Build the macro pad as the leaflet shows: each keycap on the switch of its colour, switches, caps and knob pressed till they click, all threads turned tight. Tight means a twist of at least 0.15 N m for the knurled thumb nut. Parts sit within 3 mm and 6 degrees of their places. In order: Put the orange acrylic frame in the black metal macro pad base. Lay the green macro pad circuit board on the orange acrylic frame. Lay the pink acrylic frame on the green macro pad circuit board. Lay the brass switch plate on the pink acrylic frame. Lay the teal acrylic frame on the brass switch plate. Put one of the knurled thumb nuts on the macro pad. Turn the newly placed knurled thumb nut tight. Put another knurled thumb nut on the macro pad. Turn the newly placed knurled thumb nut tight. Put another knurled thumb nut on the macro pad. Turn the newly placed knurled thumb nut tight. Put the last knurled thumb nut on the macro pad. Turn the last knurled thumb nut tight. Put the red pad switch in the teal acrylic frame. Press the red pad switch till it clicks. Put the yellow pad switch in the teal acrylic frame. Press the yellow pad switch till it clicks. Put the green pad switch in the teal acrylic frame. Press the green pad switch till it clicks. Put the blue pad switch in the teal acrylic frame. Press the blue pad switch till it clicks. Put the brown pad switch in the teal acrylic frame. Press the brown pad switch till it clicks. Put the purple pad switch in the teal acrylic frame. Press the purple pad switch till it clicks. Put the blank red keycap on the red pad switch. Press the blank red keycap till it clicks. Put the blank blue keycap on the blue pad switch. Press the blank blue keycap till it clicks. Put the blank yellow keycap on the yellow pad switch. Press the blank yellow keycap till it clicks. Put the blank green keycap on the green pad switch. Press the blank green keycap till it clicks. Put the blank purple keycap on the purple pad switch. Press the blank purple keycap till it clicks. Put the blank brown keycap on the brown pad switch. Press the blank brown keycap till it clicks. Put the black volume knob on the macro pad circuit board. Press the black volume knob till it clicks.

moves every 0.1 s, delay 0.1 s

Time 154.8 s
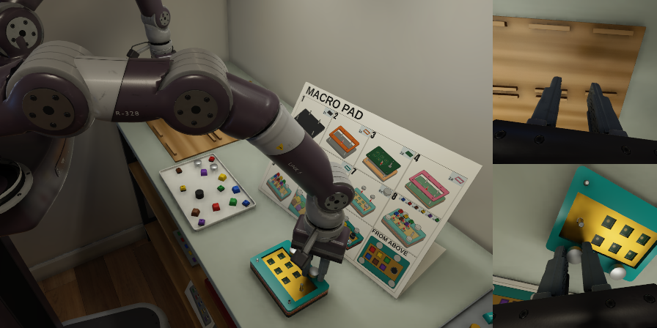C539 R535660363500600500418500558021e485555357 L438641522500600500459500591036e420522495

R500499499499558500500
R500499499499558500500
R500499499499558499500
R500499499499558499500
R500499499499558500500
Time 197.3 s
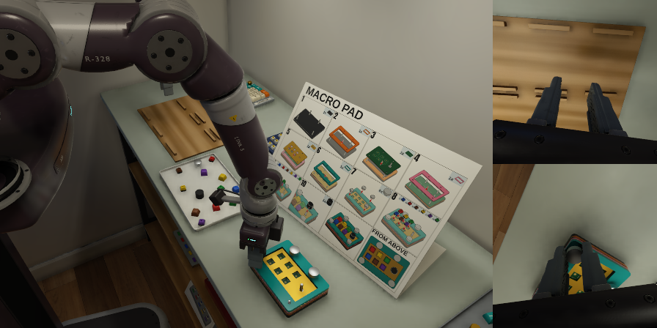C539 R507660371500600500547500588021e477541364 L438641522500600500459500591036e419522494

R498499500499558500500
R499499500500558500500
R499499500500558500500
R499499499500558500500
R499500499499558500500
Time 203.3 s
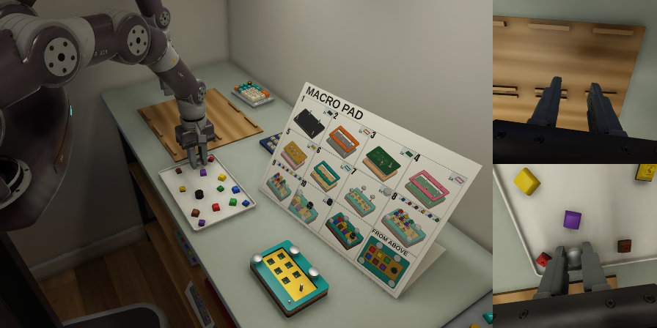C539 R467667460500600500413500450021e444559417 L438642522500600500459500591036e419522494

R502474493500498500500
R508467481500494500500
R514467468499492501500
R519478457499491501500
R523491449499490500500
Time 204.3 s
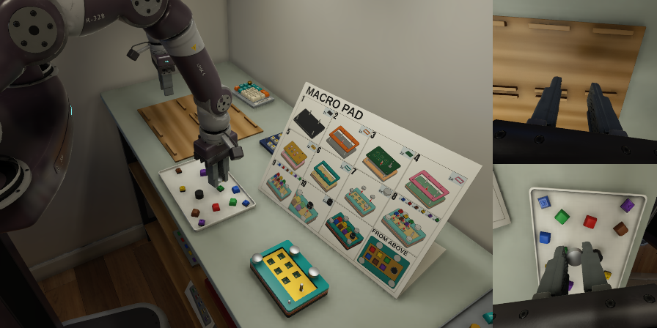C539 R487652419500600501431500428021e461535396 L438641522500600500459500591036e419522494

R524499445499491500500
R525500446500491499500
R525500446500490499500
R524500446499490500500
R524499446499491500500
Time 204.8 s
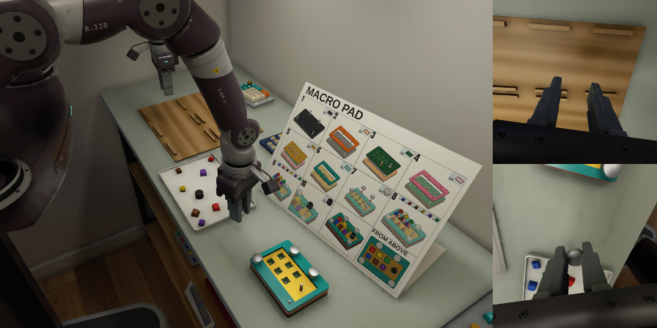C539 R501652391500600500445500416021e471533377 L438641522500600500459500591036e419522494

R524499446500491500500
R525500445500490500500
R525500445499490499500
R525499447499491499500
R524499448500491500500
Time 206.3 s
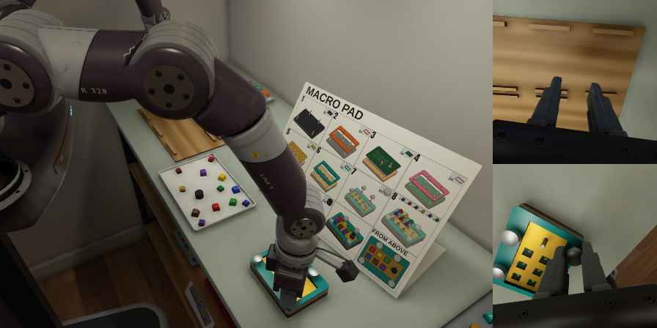C539 R522658347500600500470500405021e482544348 L438641521500600500459500591036e419522494

R499504500
R499503500
R499503499
R499502499
R499502499
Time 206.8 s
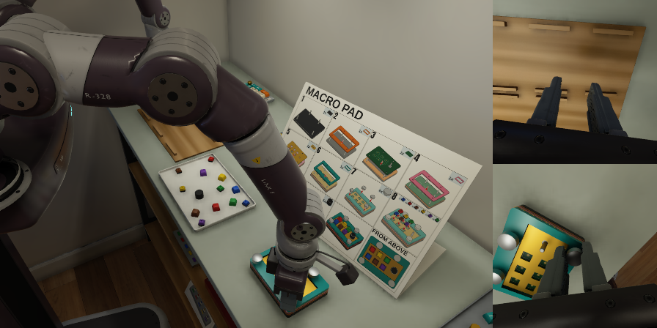C539 R522660347500600500470500405021e482546348 L438641522500600500459500591036e419522494

hold
hold
R499500499500524499500
R499500499499549499500
R499500499499557500500
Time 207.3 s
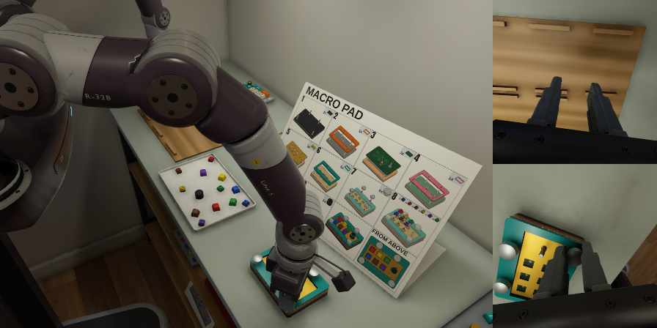C539 R522660347501600500438500421021e482546348 L438641522500600500459500591036e419522494

R499500500500557500500
R499500500500558500500
R499500500500558500500
R499500500500558500500
R500500500500558500500
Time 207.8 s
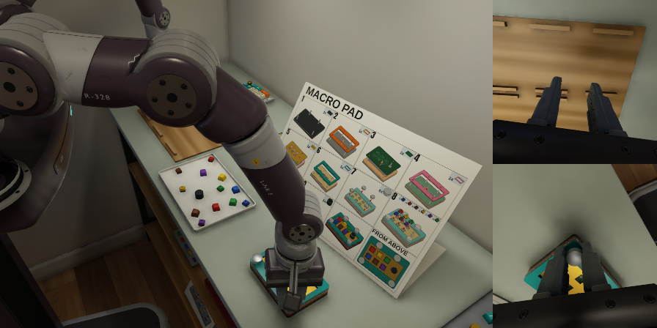C539 R522660347500600500402500518021e482546348 L438641521500600500459500591036e419523494

R500500500500558500500
R500500500500558500500
R500500500500558500500
R500500500499558500500
R500500499499558500500
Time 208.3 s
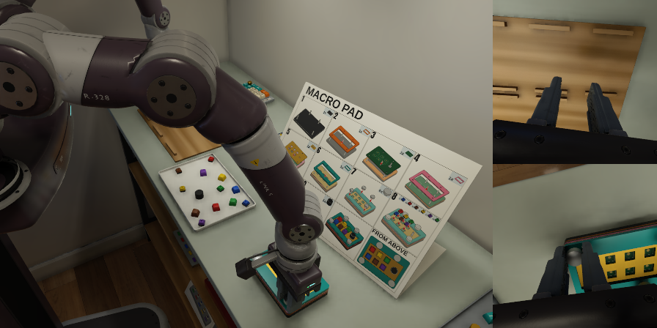C539 R521660347500600500471500596021e482546348 L438641522500600500459500591036e419523494

R500500499500558500500
R500499499500558499500
R500500499500558499500
R500499499500558500500
R500499499500558500500
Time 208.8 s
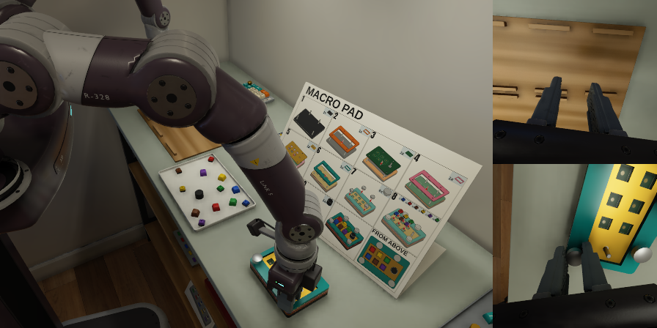C539 R522660347500600500572500569021e482546348 L438641522500600500459500591036e419523494

R500499499499558500500
R500499499499558500500
R500499499499558500500
R500499499500558500500
R500499499500557499500
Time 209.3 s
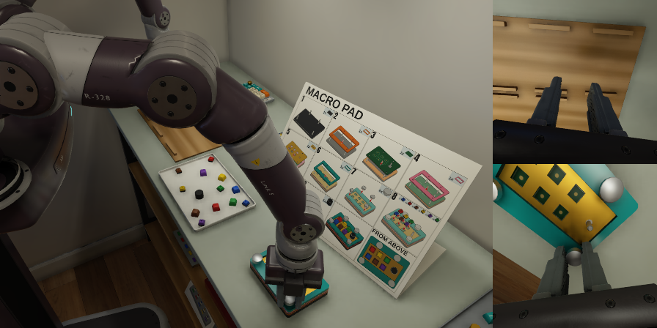C539 R522660347500600500595500468021e482546348 L438641522500600500459500591036e419522494

R500499499499558500500
R499499499499558500500
R499499499499554500500
R499499499499533500500
R499499499499511499500
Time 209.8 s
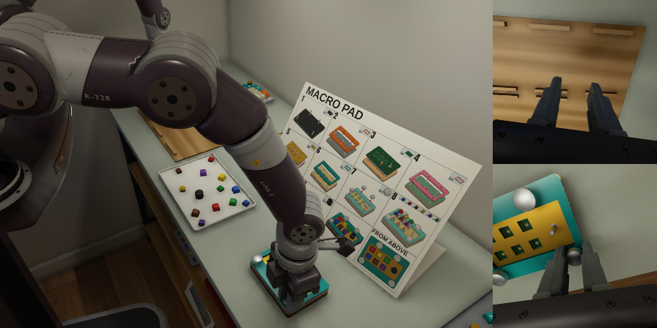C539 R522661347500600500530500405021e482546348 L438641522500600500459500591036e419522494

R499499499500502499500
hold
hold
R499499499500476500510
R499499499500451500507
R499499499501443500500
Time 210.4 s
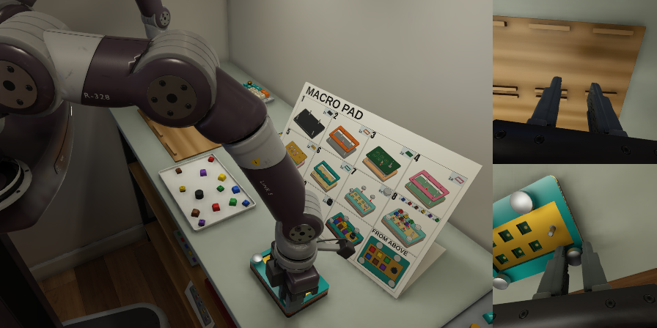C539 R522660347501600500551499414031e482546348 L438641522500600500459500591036e419522494

R499499500501443501500
R499499500500442500500
R500499499500442500500
R499499499501442500500
R499499499501442500500
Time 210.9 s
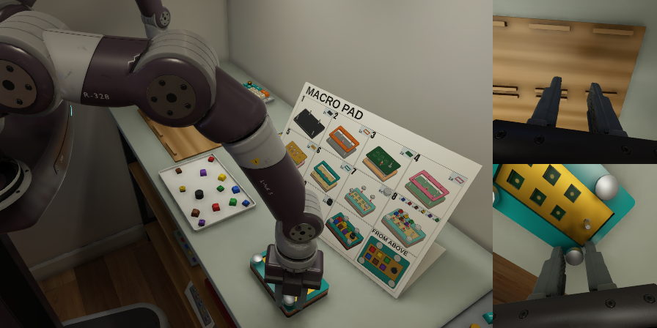C539 R522660347500600500600500505028e481546348 L438641522500600500459500591036e419522494

R499499499501442500500
R499499500500442500500
R499499500500442500500
R499498500500442500500
R499499499501442500500
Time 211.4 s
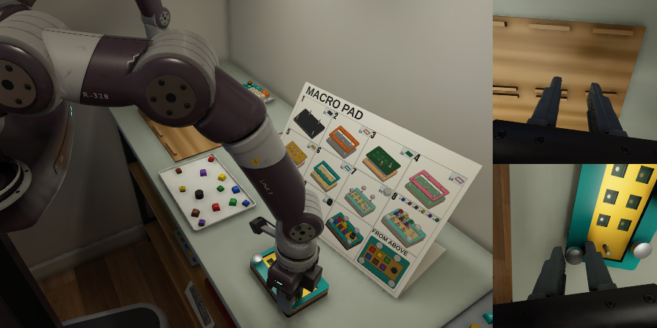C539 R522660347500600500541500591028e481546348 L438641522500600500459500591036e419522494

R499499499501442500500
R499499499500442500500
R499499499500442500500
R499499500500442500500
R499498500500442500500
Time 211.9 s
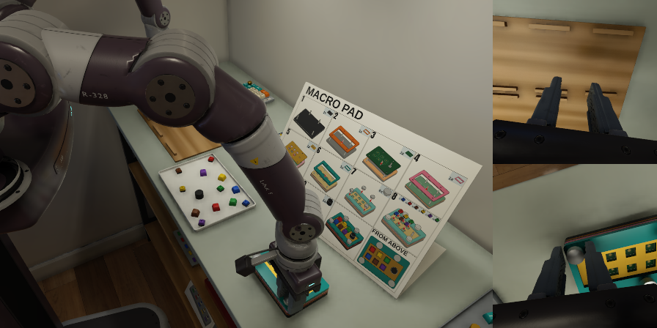C539 R522660347500600500438500578028e481546348 L438641522500600500459500591036e419522494

R499498500500442500500
R499499499501442500500
R499499499501442500500
R499499499500442500500
R500499499500443500500
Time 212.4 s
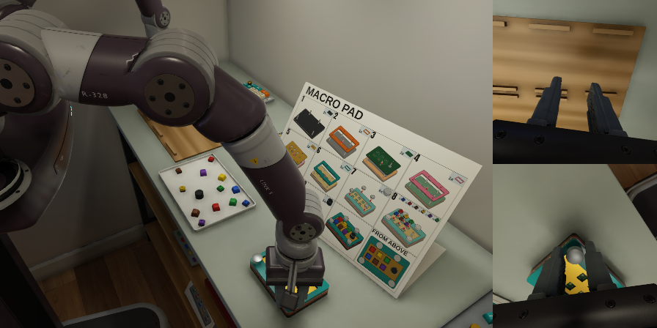C539 R522660347500600500402500480028e481546348 L438641522500600500459500591036e419522494

R500499500501442500500
R499499500501442500500
R499499499500446500500
R499498499500467499500
R499499499501489499500
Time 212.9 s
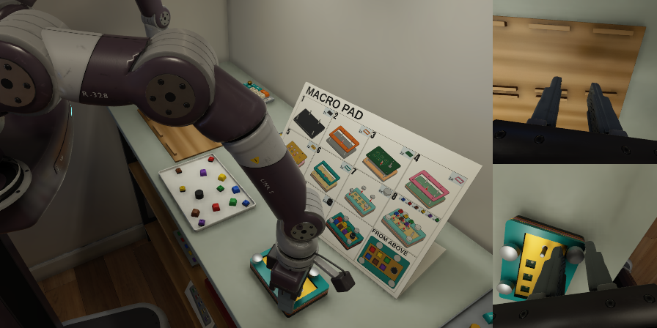C539 R522659347500600499466499406028e481545348 L438641522500600500459500591036e419522494

R499499499
R499499499500500500500
hold
R500499500
R500499500500504500489
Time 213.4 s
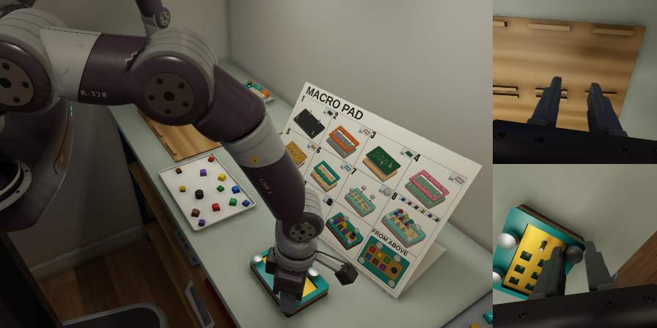C539 R522659347500600500470500405028e481545348 L438641522500600500459500591036e419522494

R499499500500525500500
R499500500500546500500
R499500500500556500500
R499499500499558500496
R499499500499558500500
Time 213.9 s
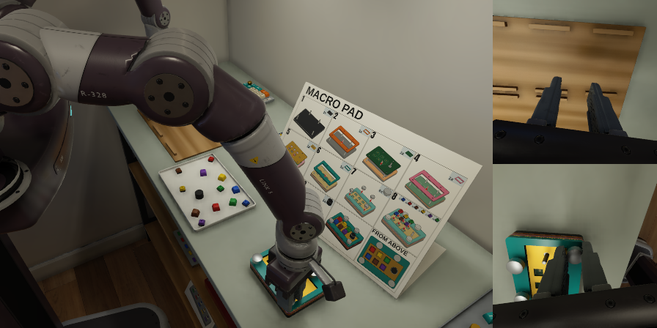C539 R522659347500600500416500445021e481545348 L438641521500600500459500591036e419523494

R500500500500558500500
R500499501500558500500
R500499501500558500500
R500499501500558500500
R500500500500558500500
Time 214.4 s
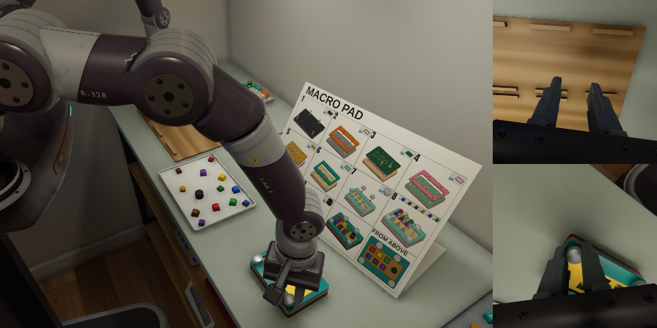C539 R521659347500600500413500550021e481546348 L438641521500600500459500591036e419523494

R500499500500558500500
R501499500500558499500
R501499500499558499500
R501499500499558499500
R501500500500557499500
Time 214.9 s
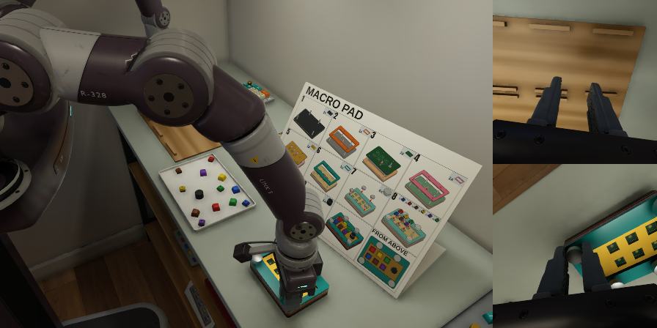C539 R521659347500600500504500600021e481546348 L438641522500600500459500591036e419523494

R501500500500558499500
R501500500500558500500
R501500499500558500500
R501499499499557499500
R501499499499558499500
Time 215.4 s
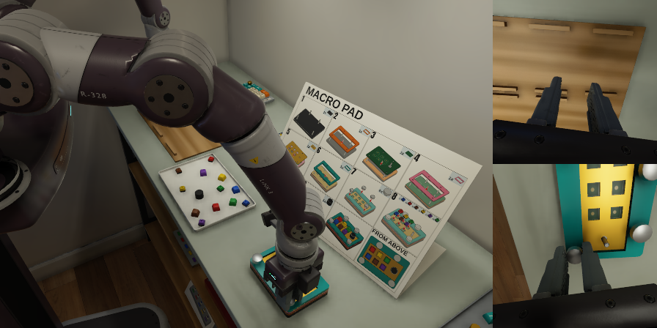C539 R522659348499600500591500542021e481546348 L438641522500600500459500591036e419523494

R500499499499558499500
R500499499500558499500
R500499499500558500500
R500499499499558500500
R500499499499558500500
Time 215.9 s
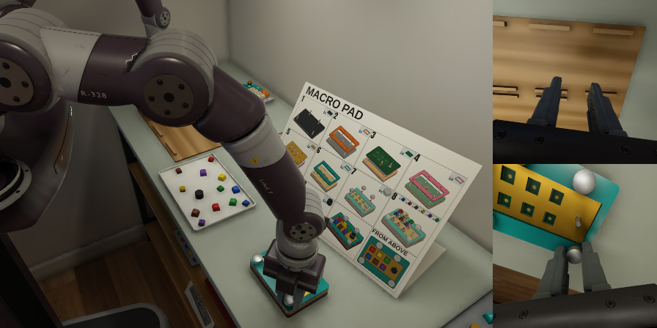C539 R522659347500600500579501439021e481546348 L438641522500600500459500591036e419522494

R500499499499554499500
R499499499499534499500
R499499500500512500500
hold
R499499500500500500500
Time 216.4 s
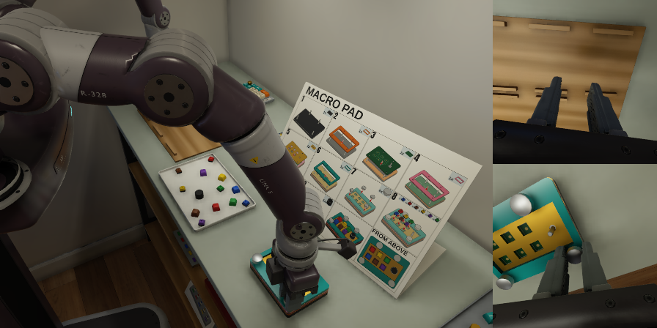C539 R522659347500600500528500404021e481546348 L438641522500600500459500591036e419522494

hold
hold
R499499500500476500510
R499499500501451500507
R499500499501442500500
R499500499501443500500
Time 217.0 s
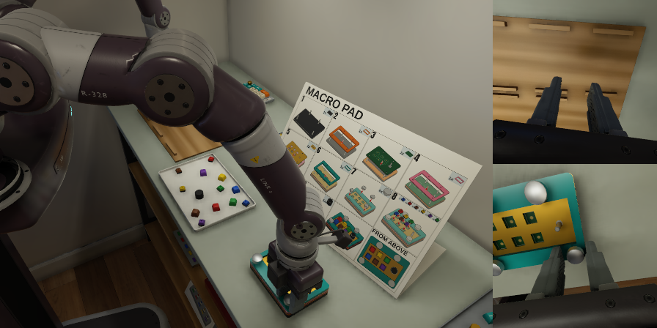C539 R522659348500600500568500427028e481546348 L438641522500600500459500591036e419522494

R499499499501442500500
R499499499501442500500
R499499499501442500500
R499499500501442500500
R499499500501442500500
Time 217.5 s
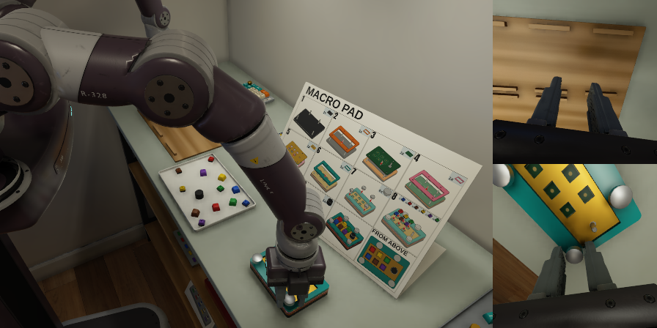C539 R522659347500600500596500527028e481546348 L438641522500600500459500591036e419522494

R499500499500443499500
R500500499500442499500
R499499500501442500500
R499499500501442501500
R499499499500442500500
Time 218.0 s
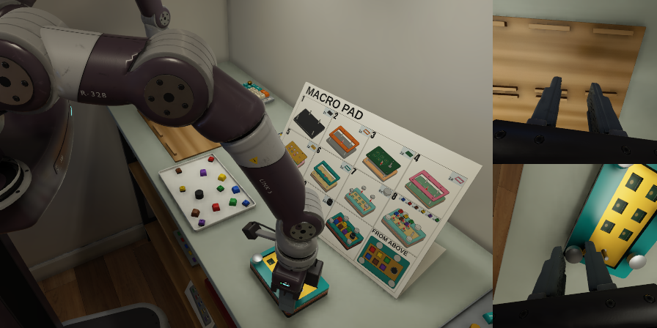C539 R522660348500600500520500598028e481546348 L438641522500600500459500591036e419522494

R499499499500442500500
R499499499501442500500
R499499499501442500500
R499499499500442500500
R500499500500442500500
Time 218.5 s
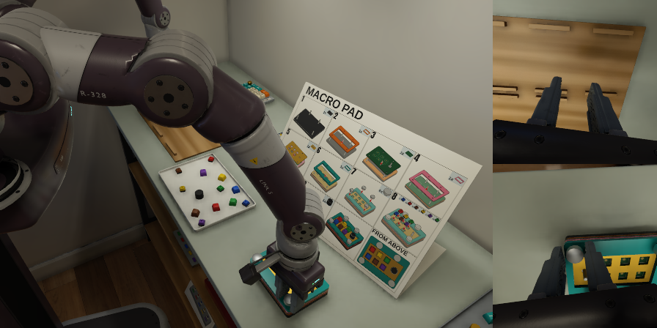C539 R522659347500600500422500563028e481546348 L438641522500600500459500591036e419522494

R500499500501442500500
R499499499501442500500
R499500499501442500500
R499500500501442500500
R499499500501442499500
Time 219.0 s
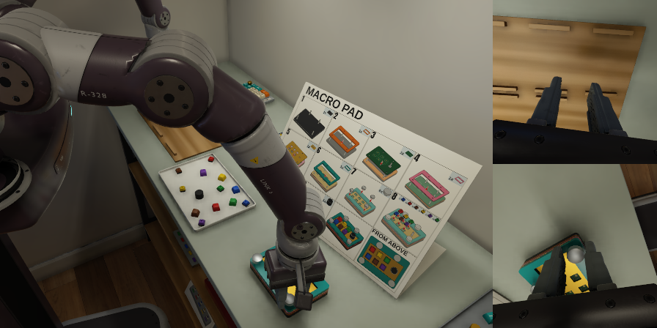C539 R522660347499600500409500460028e481546348 L438641522500600500459500591036e419522494

R499499499501443499500
R499499499500446500500
R499499499500466500500
R500499500500488500500
hold
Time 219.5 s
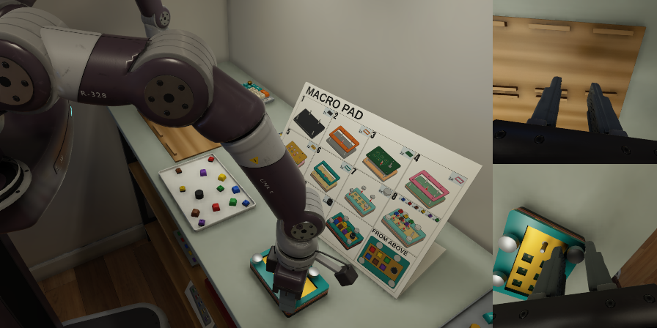C539 R522660347500600500469500405028e481546348 L438641522500600500459500591036e419522494

R499499499
hold
hold
R499500499500524499489
R499500499500549499500
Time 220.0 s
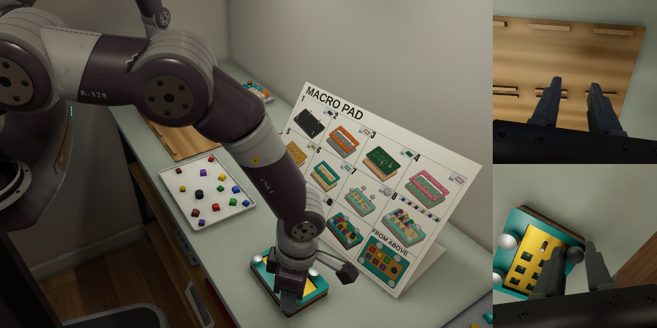C539 R522660347500600500465500406028e481546348 L438641522500600500459500591036e419522494

R499499499500557500500
R499499499500558500500
R499499499500558500500
R499499500499558500495
R499499500499558500500
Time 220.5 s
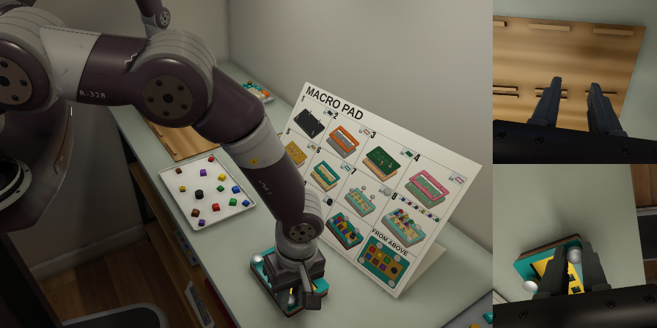C539 R522660347500600500401500486021e481546348 L438641522500600500459500591036e419522494

R499499500500558500500
R499499500500558500500
R499499500500558500500
R499499500500558500500
R499499499500558500500
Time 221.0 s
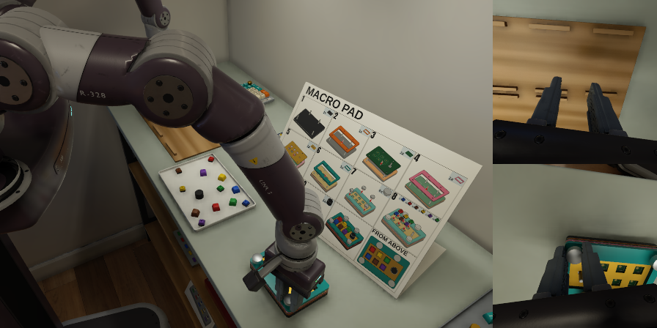C539 R522660347500600500442500582021e481546348 L438641521500600500459500591036e419522494

R500499499500558500500
R500499499499558500500
R500499499499558500500
R500499499500558500500
R500499499500558500500
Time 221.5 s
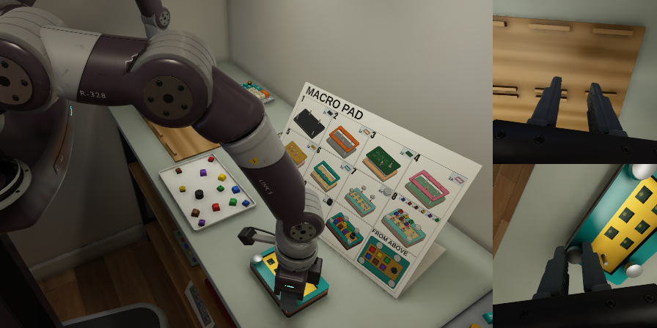C539 R522660347500600500546500589021e481546348 L438641522500600500459500591036e419522494

R500499499499558500500
R499499499499558500500
R499499499499557500500
R499499499499558500500
R499499499499558500500
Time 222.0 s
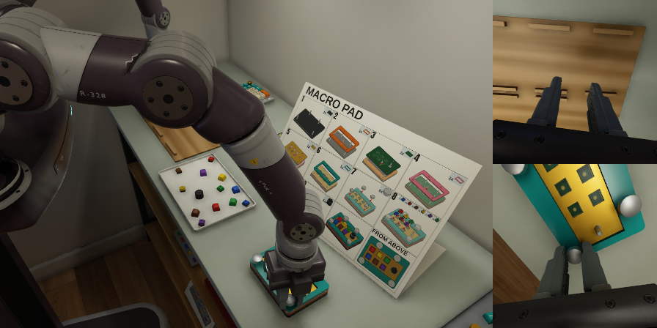C539 R522660347500600500600500500021e481546348 L438641522500600500459500591036e419522494

R499499499499558500500
R499499499499558500500
R499499499499558500500
R499499499499554499500
R499499499499533499500
